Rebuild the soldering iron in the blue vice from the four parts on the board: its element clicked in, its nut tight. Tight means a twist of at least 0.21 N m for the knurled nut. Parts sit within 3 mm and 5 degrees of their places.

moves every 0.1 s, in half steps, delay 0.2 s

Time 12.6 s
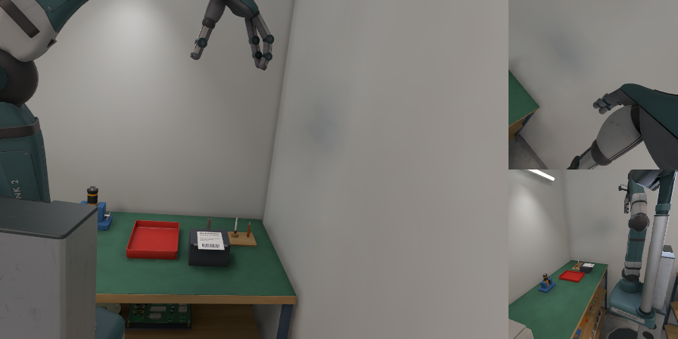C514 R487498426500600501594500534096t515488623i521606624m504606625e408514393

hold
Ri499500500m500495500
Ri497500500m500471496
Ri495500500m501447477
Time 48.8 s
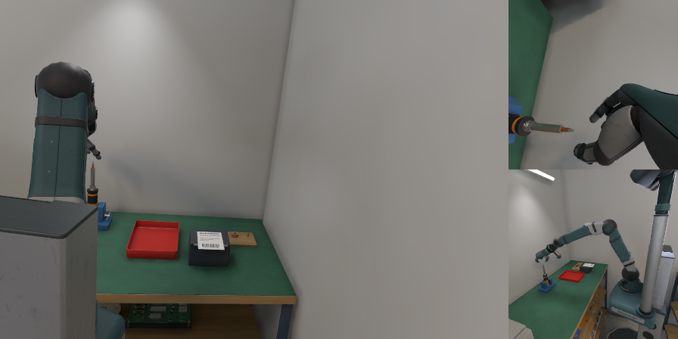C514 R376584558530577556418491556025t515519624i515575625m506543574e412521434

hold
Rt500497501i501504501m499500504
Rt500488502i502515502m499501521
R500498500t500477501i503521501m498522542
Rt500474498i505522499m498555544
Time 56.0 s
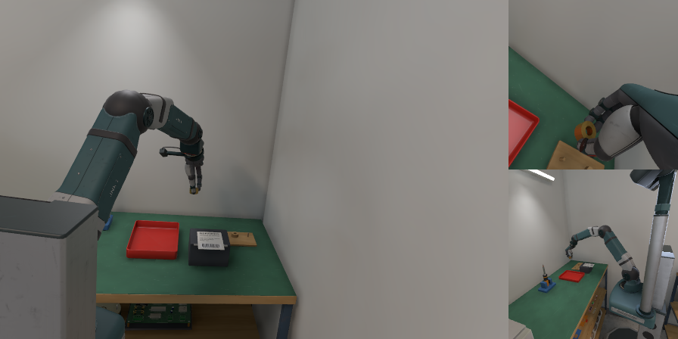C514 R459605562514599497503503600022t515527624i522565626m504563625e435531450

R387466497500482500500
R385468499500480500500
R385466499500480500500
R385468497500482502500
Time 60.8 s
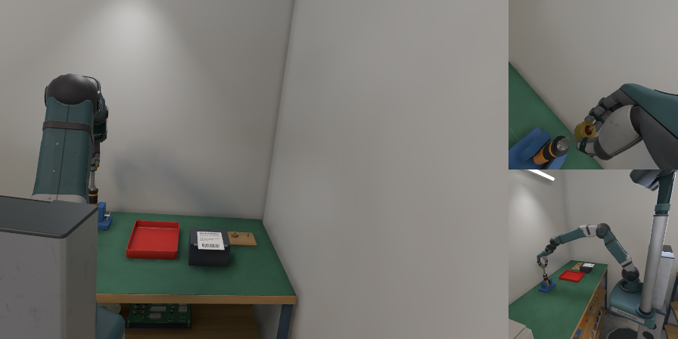C514 R377595559499600510472491596022t515527625i522566626m505563626e411527444

R500504500
R499504506
R499500508498500500500
R499502508492500499500
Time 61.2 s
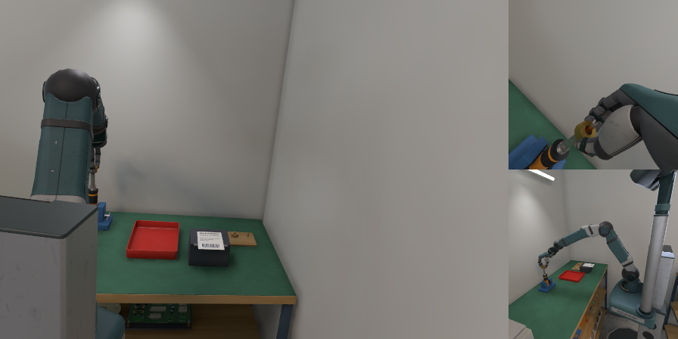C514 R377596559495598520474479594022t515527625i522566626m505563626e412524440

R499506504485500495500
R500506502481500495500
R500508500479500494500
hold
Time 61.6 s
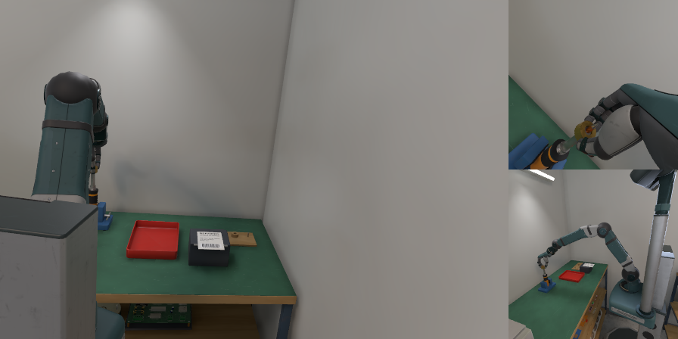C514 R377597560497599515474485595022t515527625i522566626m505563626e412526443

hold
R500498498500500500500
hold
hold
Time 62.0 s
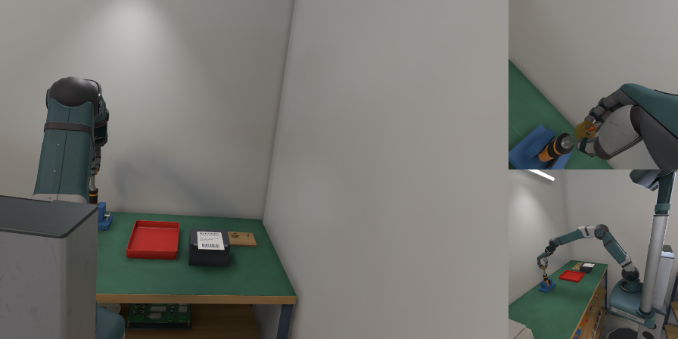C514 R377598559499600505474495596022t515527625i522566626m505563626e411528446

R500516502492500499500
R499532504487500496500
R499542504488500496500
R500540500
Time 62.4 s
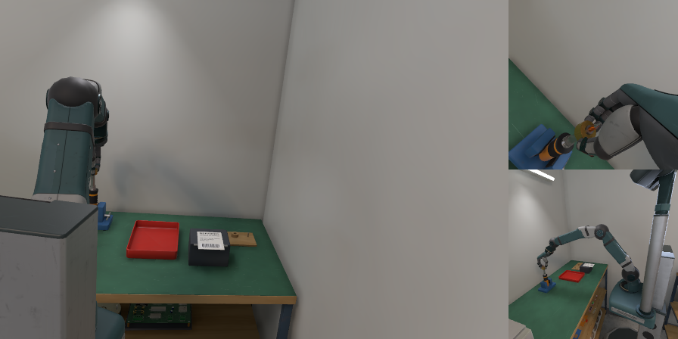C514 R377599559500600503474497596022t515527625i522566626m505563626e411529447

R500532498
R502526500
R500520502
R500512500
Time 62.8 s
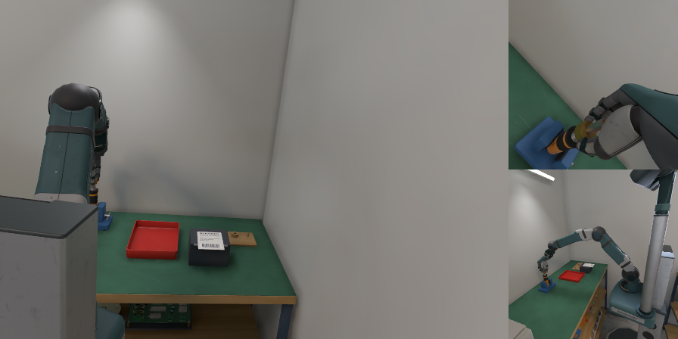C514 R377607559501600498473502596022t515527625i522566626m505563626e410532451

R500506500
hold
hold
R498502500503494496500t502506499i499494499
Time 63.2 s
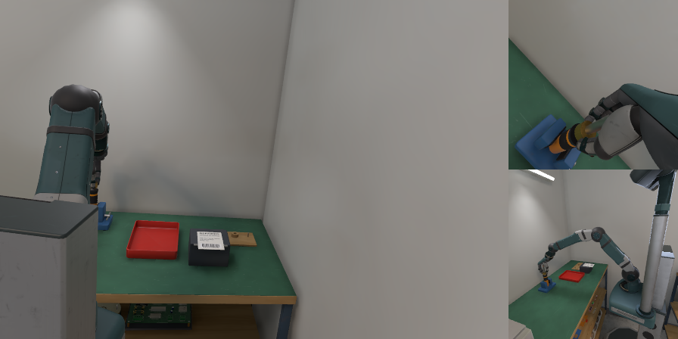C514 R377610560501600498473502596022t515527625i522566626m505563626e410533452

R498502498505488493500t499500500i500500501m500500501
R496502497510480488500t500498500i500502500m500502500
R494502497513474484500t500496500i500504500m500504500
R494502497513472482500t500491499i500509498m500512499
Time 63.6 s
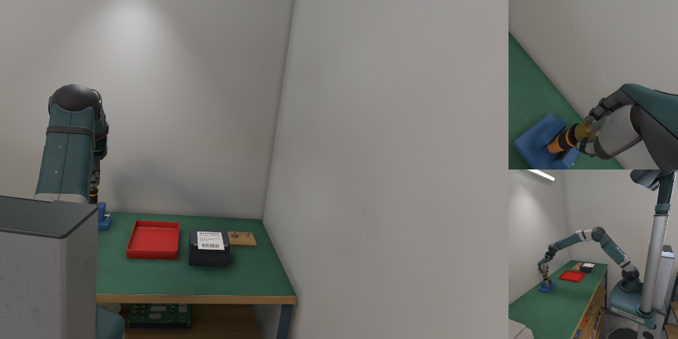C514 R377610560505600501468500595024t515526625i522567627m505564626e409532451

R495500495513472482500t500489499i500510498m500513499
R495500495513472482500t500494499i500506499m500509499
R495500495513474482500m500503500
R495502495515474482500
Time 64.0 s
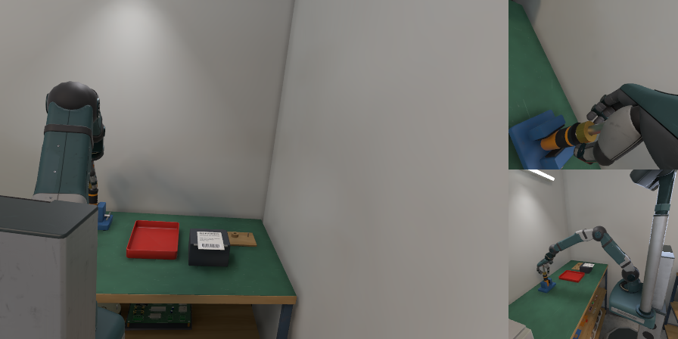C514 R377610559516598513449497586044t515517624i522576625m505576625e409531449

R497502495515474482500
R497502495513474480500t500501500
R497502495513474480500
R497504493515474480500
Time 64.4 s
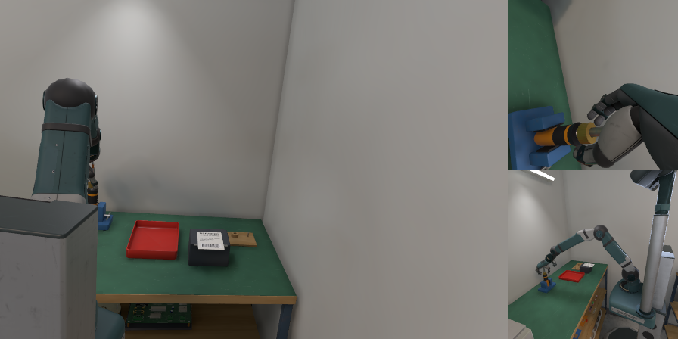C514 R376611559525593527433496574045t515517624i522577625m504577625e409529447

R496502489515476482500
R485502469508482487500
R478502450503488496500
R503504458500498500500
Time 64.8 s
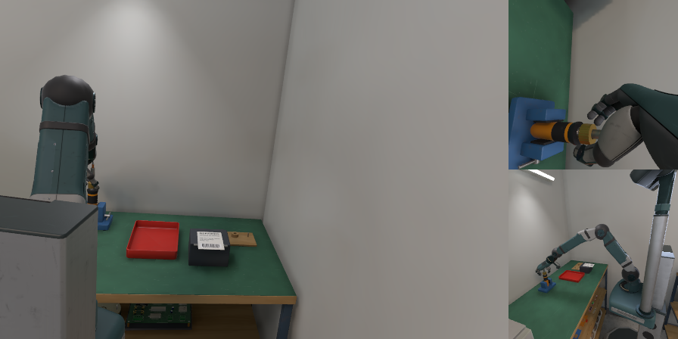C514 R375611557531585542420499561044t515517624i522577625m504577625e409528445

R532506481500504500500
R532504517498506500500
R520498540498506500500
R536496542498508500500m498495499
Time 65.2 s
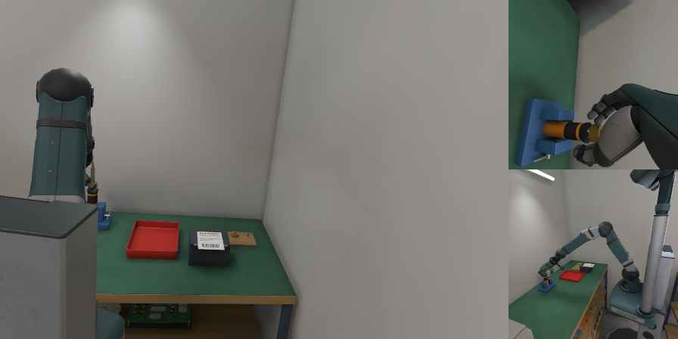C514 R377612551532584543419500559046t515517624i522577625m505581626e410524439

R549494533500510502500m498494499
R524496538i499496500m499493499
R483500552500500500500i498489500m500497500
R454504543500494500500m501500500
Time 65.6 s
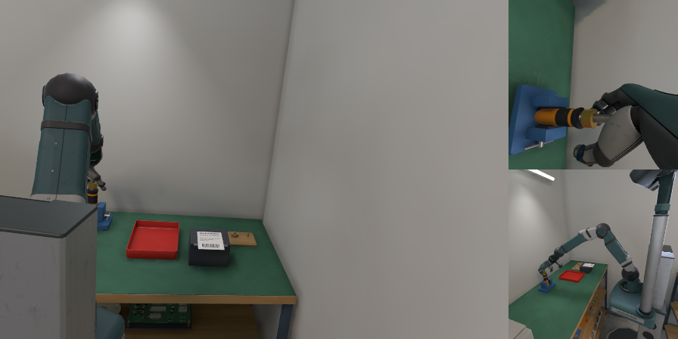C514 R382611558534585541423500563048t515517624i522585626m504576625e411527444

R448504520500492500500i500499499m501502500
R467500488502494500500i500501500m500502500
R483498469502496500500t501501500
R475496469500494500500t504504500
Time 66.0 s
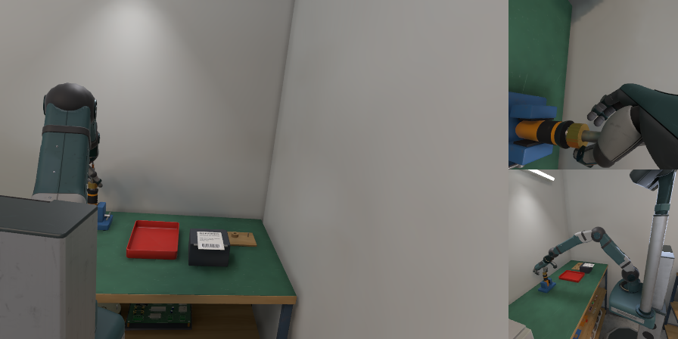C514 R374611565532585542420501561046t513514624i521575625m504576625e407532450

R466496474500494500500t506507500
R485500459t506511500
R514500438t504514500
R541504446500504500500t501506500
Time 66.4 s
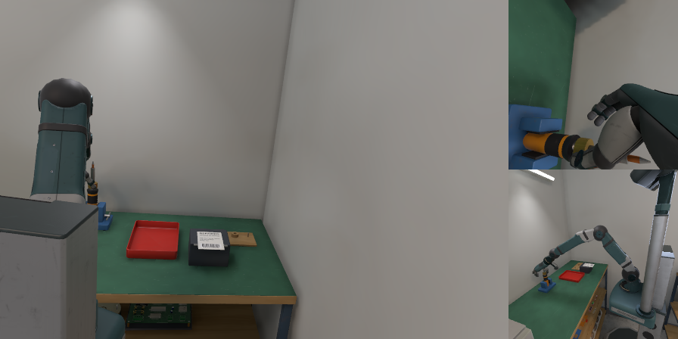C514 R370611559531585543418500557051t515510624i521576626m504576625e406530447

R548506478500508500500t499500500
R534506518t498497500
R521500542498506500500
R537496543498508500500m499496500
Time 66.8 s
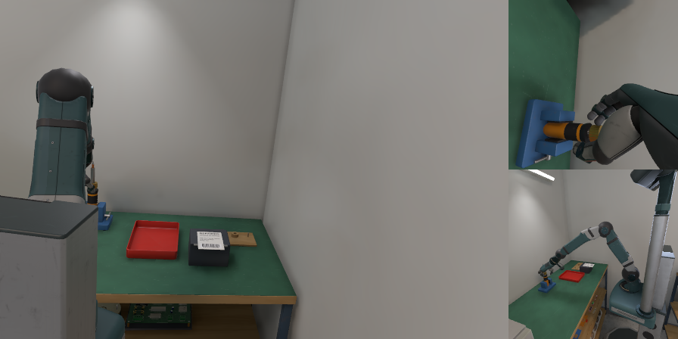C514 R376612551531585543420499559043t517519624i521576626m504579625e410524439

R551492533500510500500m499495500
R526496539500506500500m500494499
R486500550500500500500i499490499m500497499
R452504543500494500500i500494499m501500500
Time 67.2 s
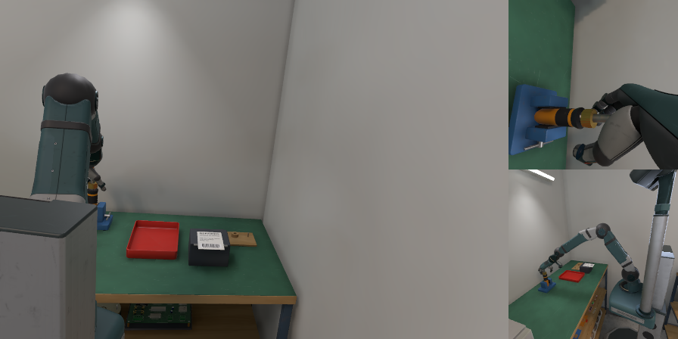C514 R382611559534585541423500563048t515517624i521584626m504576625e411527444

R446504519500492500500i500499500
R465500488502494500500
R483498469502496500500m500501500
R475498469500494500500t503505500
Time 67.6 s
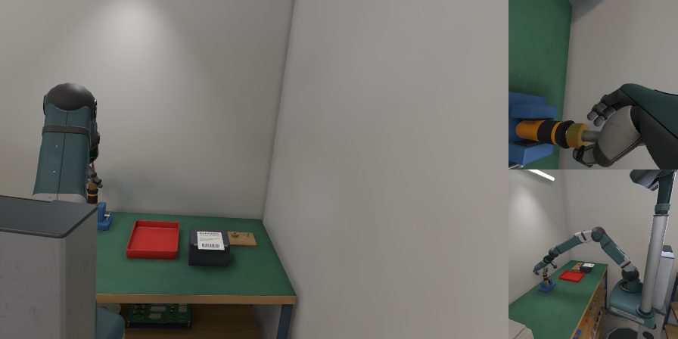C514 R375612565532585542420500561047t513514624i521575625m505575625e407532450

R465498476500494500500t505507500
R485498459t505511500
R512498437t504515499
R541504446500504500500t501508499
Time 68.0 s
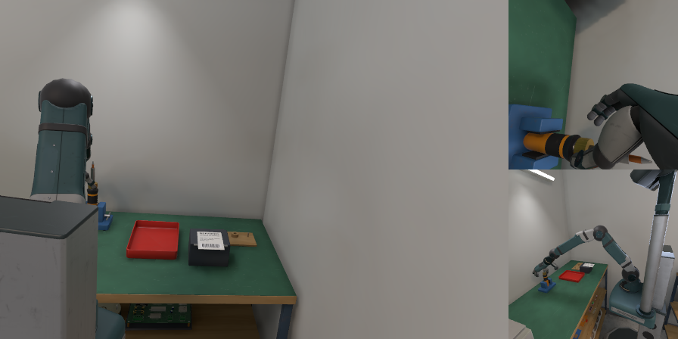C514 R370612559531585543418500557052t515509625i521576625m504576625e406530447

R550508478500508500500t499500500
R534506518t499497500
R519498542498506500500
R537494543498508500500t499498500
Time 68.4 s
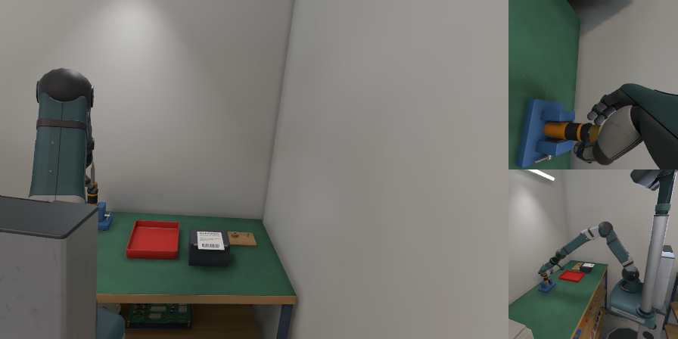C514 R376612551531585543420499559042t516520624i521576625m505579625e410524440

R551494533500510500500m498495500
R526496539500506500500
R486500550500500500500i499490499
R452504543500494500500m501500500
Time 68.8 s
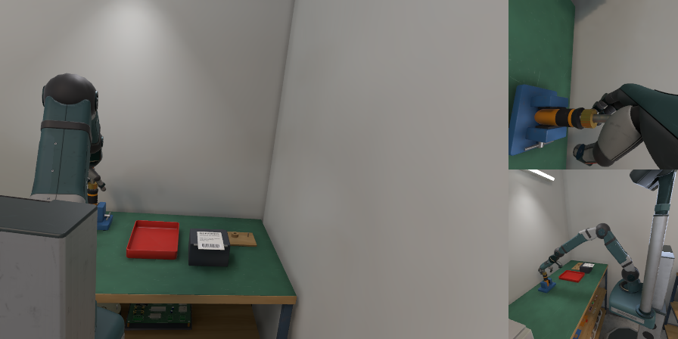C514 R382611559534585541423500563047t515518624i522584626m504576625e411527444

R446504519500492500500i500499500m501501500
R465500488502494500500i500501500
R483498469502496500500
R475498469500494500500t504505500i500501500
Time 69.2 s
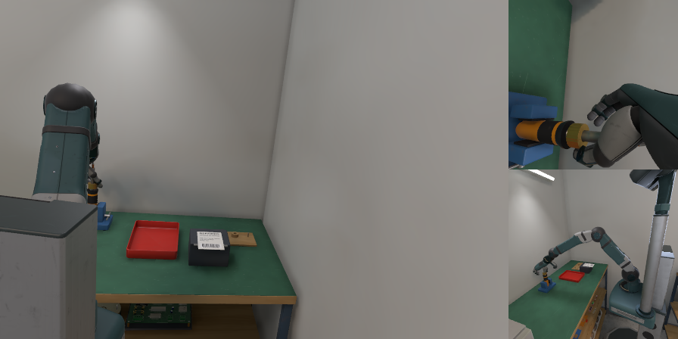C514 R374612565532585542421500561047t513514624i521575625m504576625e407532450

R465496476500494500500t506507500
R485498459500496500500t506511500
R514500438t504515500
R541504446500504500500t501507500
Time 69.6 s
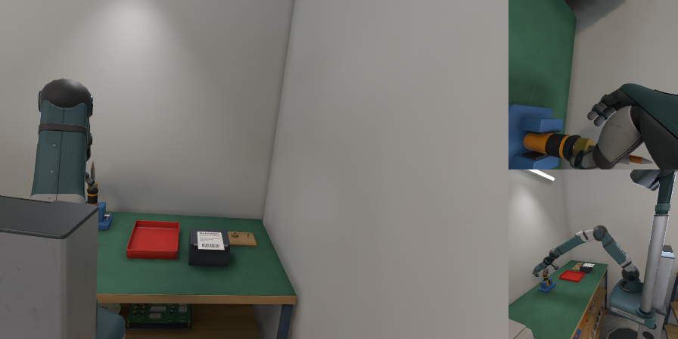C514 R370612559531585543418500557052t515509625i521576625m504576625e406530447

R548506478500508500500t499500500
R534506518t498497500
R518500539498506500500
R514498537
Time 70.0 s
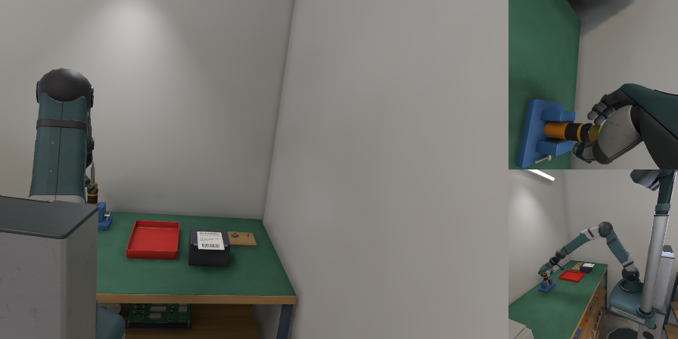C514 R376612551531585543420499559043t516520624i521576625m505579625e410524440

R511498518m499496499
Rm499496499
R502500500m499496499
R506498501i500498500
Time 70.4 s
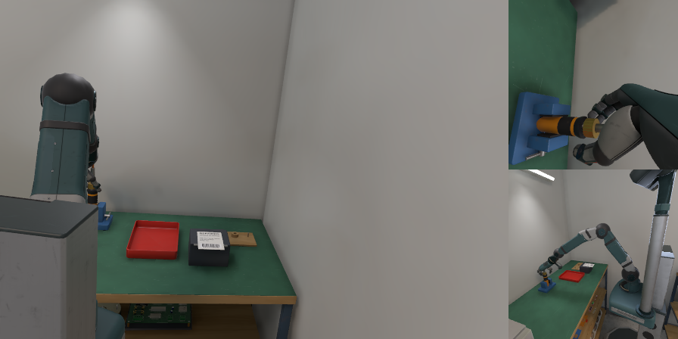C514 R378612556532585542421500561045t515518624i521578625m504578626e410527443

R527494507500504500500m500496499
R544494515500508500500m500495499
R522496536i499494500
R484500548500500500500i499489500m500499500
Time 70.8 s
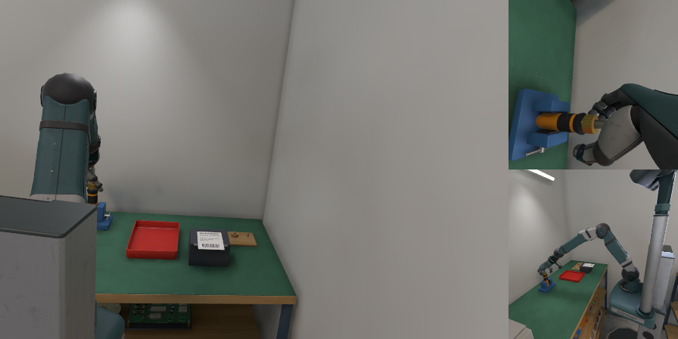C514 R380612557533585541422500562048t515518624i522584626m504578625e410527443

R455504541500494500500i500493500m501502501
R448504520502492500500i500499500
R465500488502494500500i500502500
R481498468502496500500m500501500
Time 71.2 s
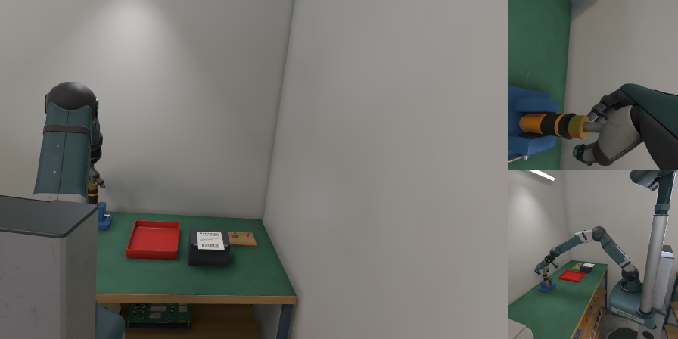C514 R376612565533585541421501562042t515518624i521574626m504575625e408531450

R475498469500494500500t503504500
R467496476500494500500t505506500
R485498459500496500500t505511500
R512500437t504514499
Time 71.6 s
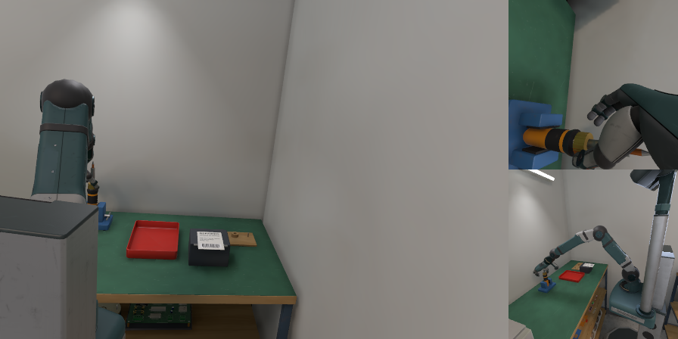C514 R371612560531585543419500558053t512508625i521576626m504576625e407530447

R541504446500504500500t502507499
R550506478500508500500t499500500
R534506518498506500500t498497500
R521500542498506500500
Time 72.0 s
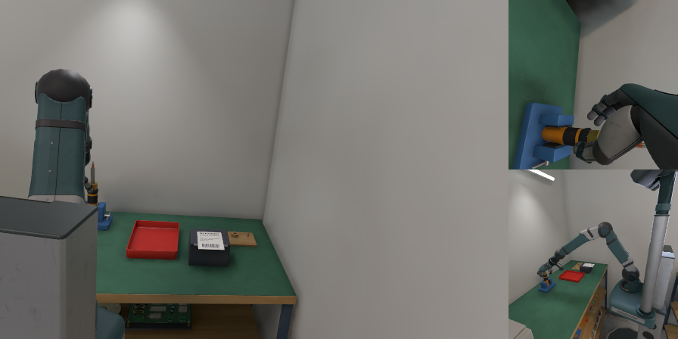C514 R375612550531585544419499559040t517521624i521576626m504576625e409525440

R539496545498508500500m499496500
R551494533500510500500m499494500
R526496539500506500500m499494499
R486500550500500500500i499490499m500498499
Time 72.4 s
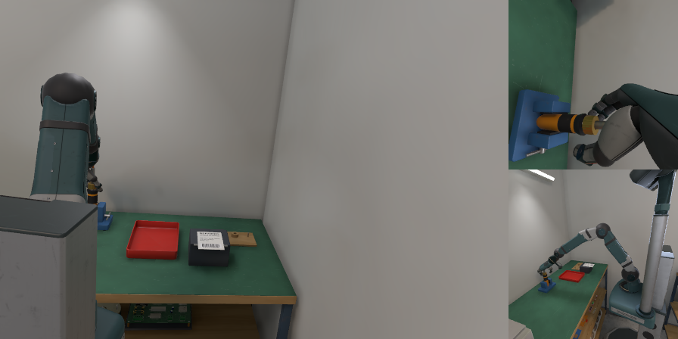C514 R380612557533585541422500562048t515518624i522583626m504579626e410527443

R452504543500494500500i500493499m500501500
R446504519500492500500i500499500
R466500486502494500500
R483498469502496500500
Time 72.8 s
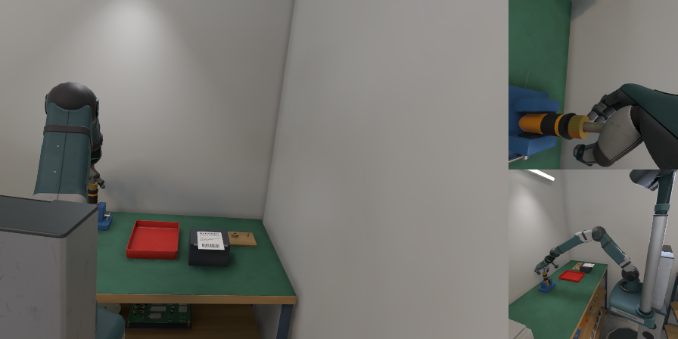C514 R376612565533585541421500562042t515518624i521575625m504575625e408531450

R475498469500494500500t504504500
R465498476500494500500t505506500
R485498459t506511500
R514498438t504514500
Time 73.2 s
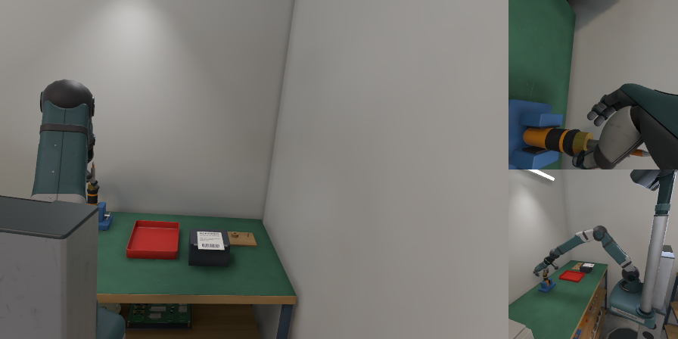C514 R371612560531585543419500558053t512508624i521576625m504576625e407530448

R541502446500504500500t501507500
R549508476500506500500t499500500
R534506518498506500500t498497500
R521500542498506500500
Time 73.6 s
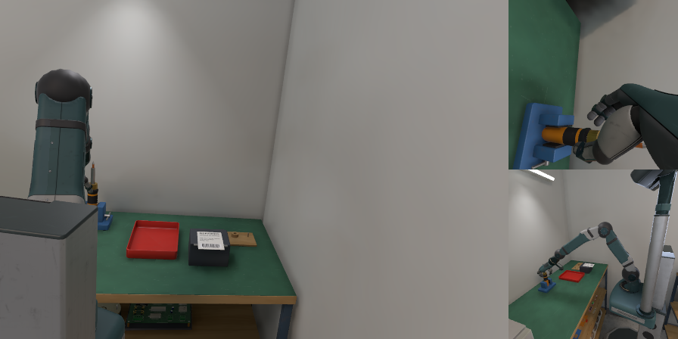C514 R375612550531585543419499559041t517520624i521576625m504576625e409525440

R537496545498508500500
R553494533500510500500m499495499
R528496539m499494499
R486500550500500500500i499490499m500497499
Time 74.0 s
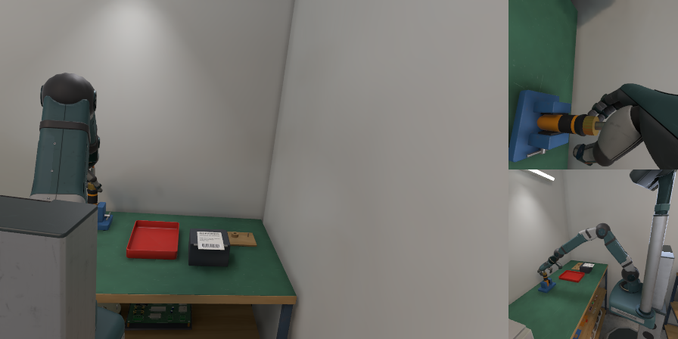C514 R380612557533585541422500562048t515518624i522583626m504579626e410527443

R452504543500494500500i500493499m500501500
R446504519500492500500i500499500
R465500488502494500500
R483498469502496500500
